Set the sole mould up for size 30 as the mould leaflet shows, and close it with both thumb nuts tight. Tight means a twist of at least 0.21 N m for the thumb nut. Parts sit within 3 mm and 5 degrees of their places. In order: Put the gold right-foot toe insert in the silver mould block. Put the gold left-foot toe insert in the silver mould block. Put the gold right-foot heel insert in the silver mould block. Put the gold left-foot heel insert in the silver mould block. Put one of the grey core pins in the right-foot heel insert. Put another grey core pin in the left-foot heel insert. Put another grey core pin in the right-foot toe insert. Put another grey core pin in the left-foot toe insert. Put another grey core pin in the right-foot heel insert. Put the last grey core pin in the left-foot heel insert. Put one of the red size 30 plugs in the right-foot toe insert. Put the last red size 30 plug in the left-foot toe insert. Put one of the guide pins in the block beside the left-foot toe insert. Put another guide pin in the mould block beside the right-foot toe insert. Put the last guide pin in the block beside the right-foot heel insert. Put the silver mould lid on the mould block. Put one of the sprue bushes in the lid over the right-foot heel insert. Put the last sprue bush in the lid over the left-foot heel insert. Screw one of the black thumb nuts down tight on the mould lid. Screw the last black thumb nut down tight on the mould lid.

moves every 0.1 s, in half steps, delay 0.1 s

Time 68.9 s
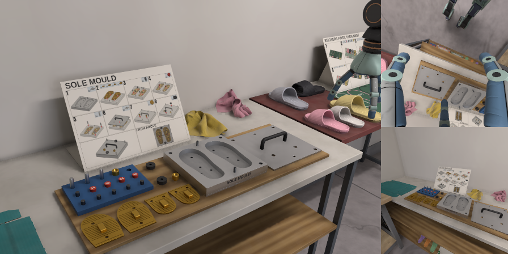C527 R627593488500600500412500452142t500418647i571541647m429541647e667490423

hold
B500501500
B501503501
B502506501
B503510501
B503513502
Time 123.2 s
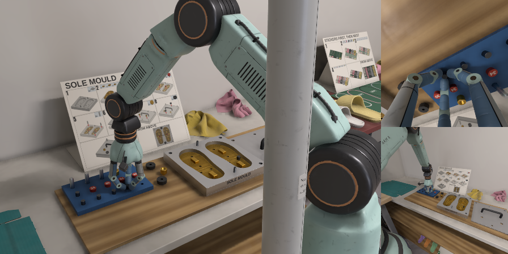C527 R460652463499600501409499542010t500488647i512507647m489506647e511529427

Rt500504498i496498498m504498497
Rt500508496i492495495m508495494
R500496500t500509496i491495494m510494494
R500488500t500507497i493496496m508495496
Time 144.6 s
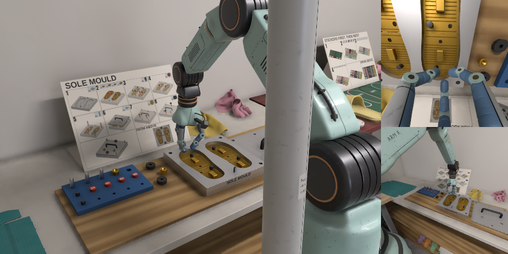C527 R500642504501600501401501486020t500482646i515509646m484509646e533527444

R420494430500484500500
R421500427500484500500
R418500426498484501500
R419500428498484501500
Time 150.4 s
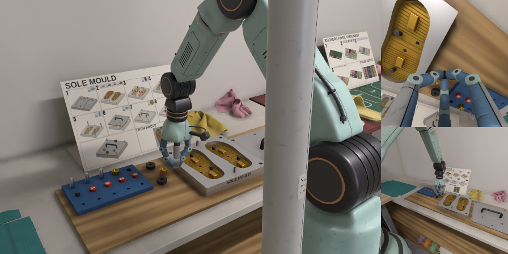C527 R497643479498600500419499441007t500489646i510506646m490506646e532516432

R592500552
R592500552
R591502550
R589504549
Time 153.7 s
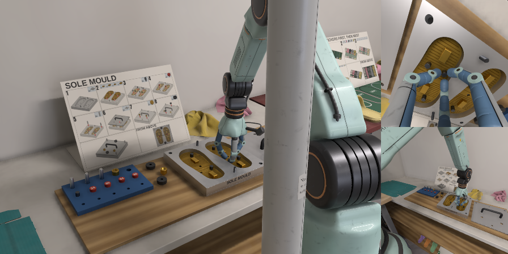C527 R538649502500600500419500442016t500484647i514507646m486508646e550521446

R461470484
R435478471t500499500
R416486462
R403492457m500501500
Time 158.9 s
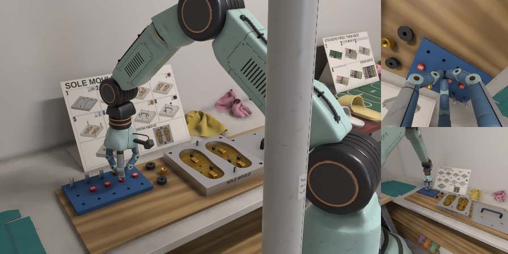C527 R459643465498600500419499442007t500490646i510506646m490506646e514525426

R594498536
R594500536
R593500534
R593500534
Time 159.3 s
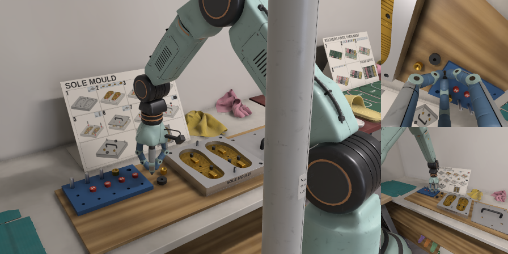C527 R480643473499600500419499442007t500490646i510506646m490506646e524519429

R594502536
R596502535
R590504533
R583508532
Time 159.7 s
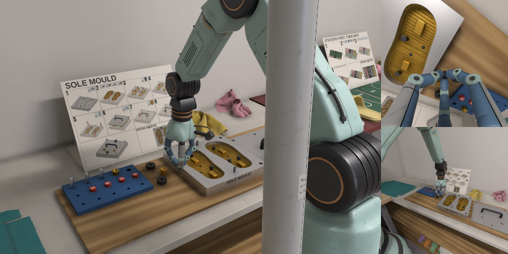C527 R500643480499600500419499442007t500490646i510506646m490506646e533516433

R562512523
R539514514
R518510505
hold
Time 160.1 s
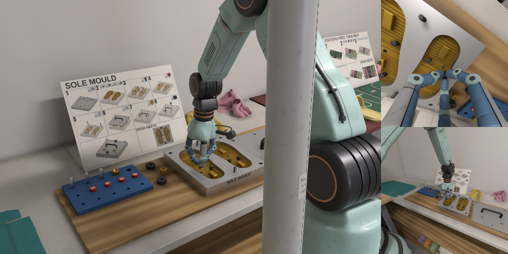C527 R514645486499600500419499442007t500490646i510506646m490506646e539516436

hold
R500510500
R499518498
R497516499
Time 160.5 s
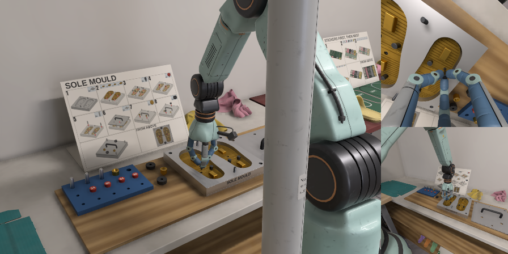C527 R515646486499600501419500442007t500490646i510506646m490506646e539516437

R498510501
R500510500
R500512500
R500512500
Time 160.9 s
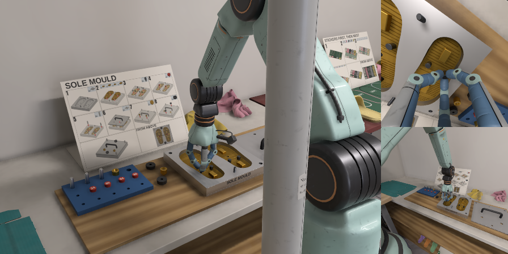C527 R514649486499600501419500442007t500490646i510506646m490506646e538518438

R500510500
R500506500
hold
hold
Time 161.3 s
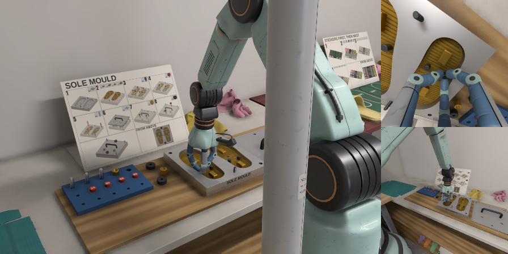C527 R514652486499600500419500442007t500490646i510506646m490506646e538519439

R500500500500504500500t500506497i493496496m507496496
Rt500502499i497499499m503499499
Rt500499500i501501500m499501500
R500498500500498500500t500497500i503502500m497502500
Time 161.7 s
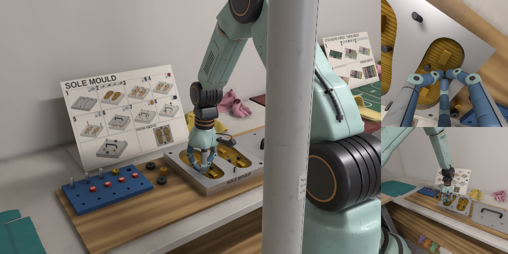C527 R514652486499600500418500443008t500489646i511506646m489506646e538519439

R500496500500496500500t500496500i504502500m497502500
R500492500i503502500
R500482500
R500474500t500498500
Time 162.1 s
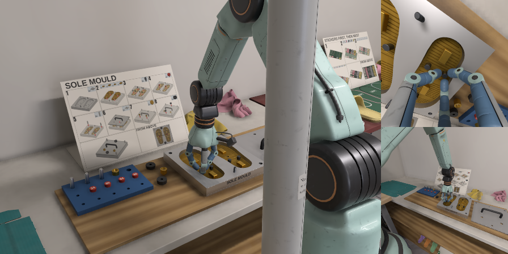C527 R514650486499600501419500442015t500485646i514508646m486508646e538519439

R500466500
R500460500m499501500
R500462500t500499500
R500470500
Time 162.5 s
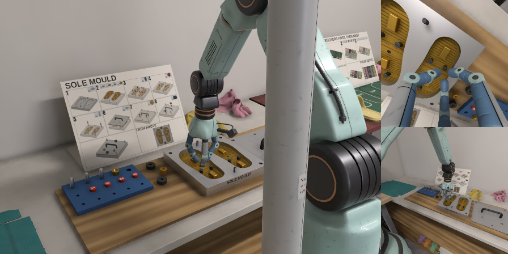C527 R514642486499600501419500442017t500483646i515508646m486508646e540515435

R500484500
hold
Ri501501501
hold
hold
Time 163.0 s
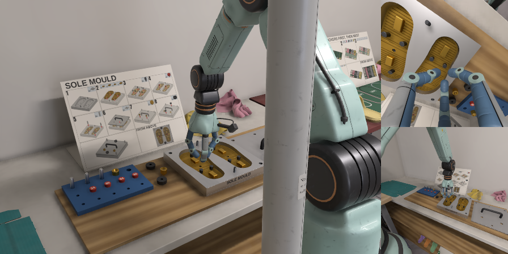C527 R514640486499600501419500442019t500483646i515509647m485509646e541513433

Rt500491503i508505503m492505503
Rt500470507i526515506m474515507
Rt500453504i544525503m456525503
Rt500447497i547527497m453527497
Rt500465494i533519494m466519494
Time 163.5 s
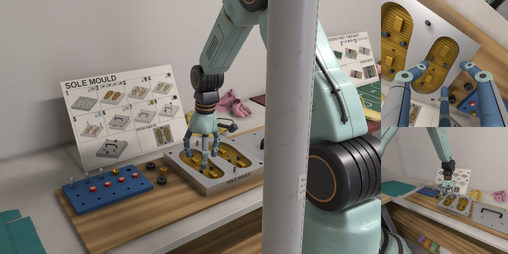C527 R514640486499600500419500442091t500446653i546527653m454527653e541513433

Rt500480495
Rt500492497
Rm498501499
hold
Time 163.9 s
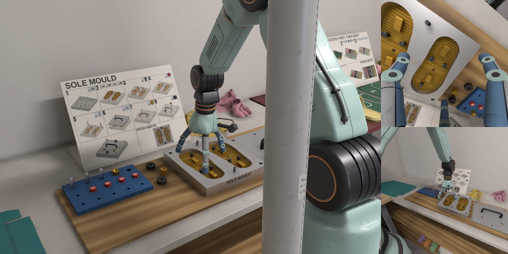C527 R514640486499600500419500442142t500418647i570540647m429541647e541513433

R497500499t500506500i496497499m505497499
R486502497500502500500t500514501i490494500m510494500
R471504497500504500500t500513500m509495499
R458506494500506500500t500510500i491495500m509495500
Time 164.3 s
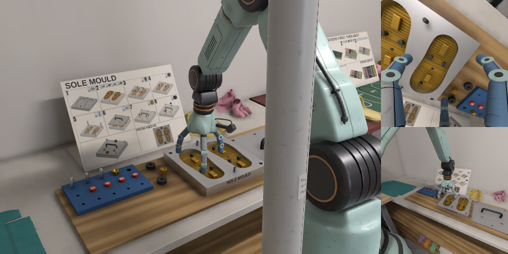C527 R512640485499600501418500443130t500427647i563536647m436536647e540513433

R451506493500508500500t500506500i491495500m509495500
R449508492500508500500t500505500i491495500m510494500
R447508494500508500500t500505500i491495500m510495500
R447508494500508500500t500506500i491495500m510495500
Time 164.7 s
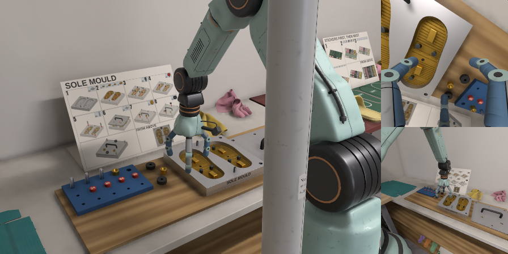C527 R502641484500600501415500447108t500436647i553530647m447530647e535515434

R449508494500506500500t500507500i491495500m510494500
R451506493501506502500t500508500i490495500m510494500
R449506492501508502500t500508500i490494498m510494496
R449508492500508500500t500508500i490494494m510494492
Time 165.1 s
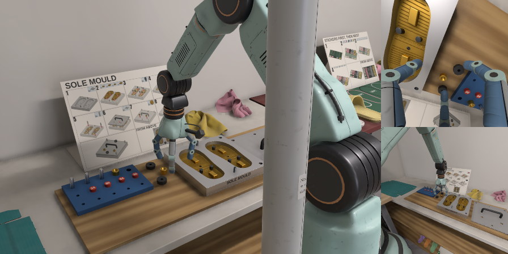C527 R491643482500600501412500452085t500444647i542524647m459524647e529519434

R449508494500508500500t500508499i490494489m511494487
R449508494500508500500t500509498i490494487m510494489
R449508494501508502500t500512492i491495491m510494493
R449510494501506502500t500512490i491495496m509495498
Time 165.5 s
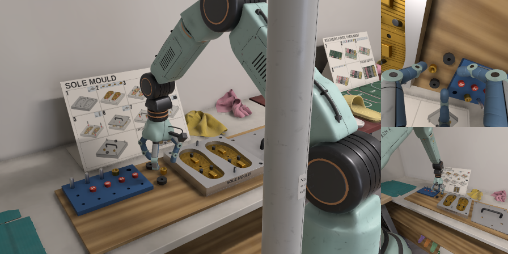C527 R479644481500600501410500457057t500455645i528516635m473516634e524523433

R449510494500506500500t500513488i492496499m505497499
R449512492498508501500t500511493i495497500m504498500
R451514493501508502500t500508496i497498500
R461518495501506502500t500506499
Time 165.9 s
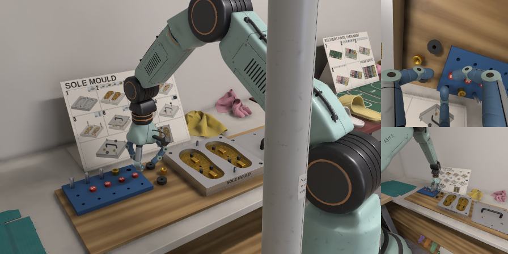C527 R469647479500600500407500462035t500471633i520512633m480512633e518528433

R471518497t500505500
R484510498500502500500t500495502i497498499m503498499
Rt500502500i499500500m500499500
R500500500i501500500m499500500
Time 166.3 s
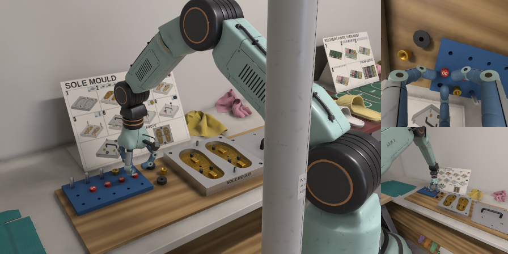C527 R463650478500600501406500465030t500473634i519511632m482511632e514532434

Ri501501500m499501500
R500502500
R500514500
R497528499
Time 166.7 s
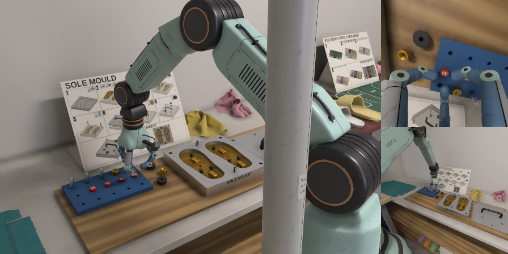C527 R463650478500600501406500465029t500477633i519511632m481511632e514532434

R498528501499500503500
R500522500
R502514499500500500500
R500508500
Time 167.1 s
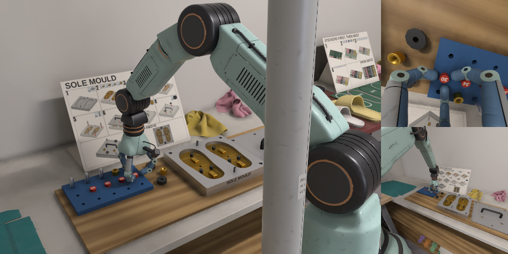C527 R463656478499600500406499465029t500477633i519511632m481511632e512535435

hold
hold
Rt500505500i496497500m504498500
hold
Rm504498500
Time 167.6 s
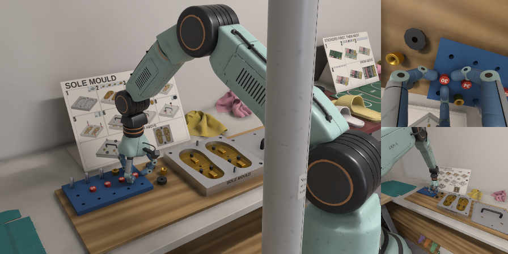C527 R463656478499600500406499465027t500478633i519511632m481511632e512536435

Rt500504500i496498500m504497500
Rt500504500i496498500m504497500
Rt500504500i496498500m504497500
Rt500500499i499499499m501500499
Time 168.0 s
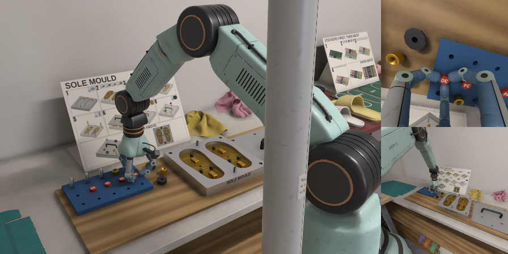C527 R463656478499600500406499465016t500484633i514508633m486508633e512536435

Rt500501498i496498497m503498497
Rt500502497m504498496
Rt500504498i495497497m505497497
hold
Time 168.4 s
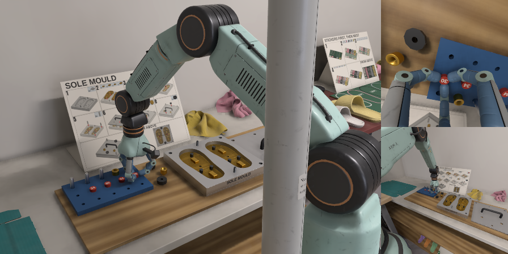C527 R463656478499600500406499465015t500484632i513508632m487507632e512536435

Rt500503499
Rm504498498
hold
R500494500
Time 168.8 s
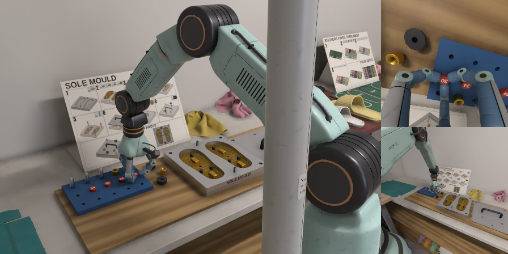C527 R463656478499600500406499465014t500484632i513507632m487507632e512536435

R500488500
R500480500
R503474501
R514470507500496500500
